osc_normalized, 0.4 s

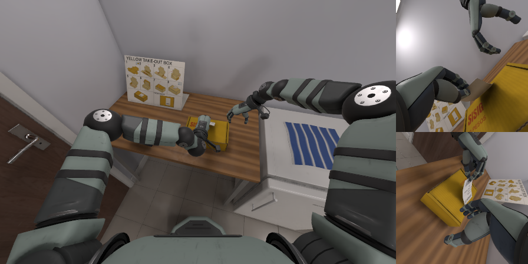R 582 -200 148, 2 -14 -99, 26 96 -13, 63, tips 13 1 105, 18 77 105, 3 78 105, -11 77 102. L 568 -42 149, 64 -9 -76, -74 19 -64, 0, tips 12 -35 104, 19 -43 104, 6 -44 104, -9 -36 47. Base. Head 0 52. Camera 131 -1 635, 62 0 -79, 0 -100 0

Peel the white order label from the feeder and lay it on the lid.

[0.000, 0.000, 0.000, 0.000, 0.000, 0.000, -0.57, 0.000, 0.000, 0.000, 0.000, 0.000, 0.000, 0.000, 0.000, 0.000, 0.000, 0.000, 0.000, -0.061, 0.015, -0.177, 0.000, 0.000, 0.000, 1.00, 0.000, 0.000, 0.000, 0.000, 0.000, 0.000, 0.000, 0.000, 0.000, 0.000, 0.000, 0.000, 0.000, 0.000, 0.000, 0.000, 0.000]
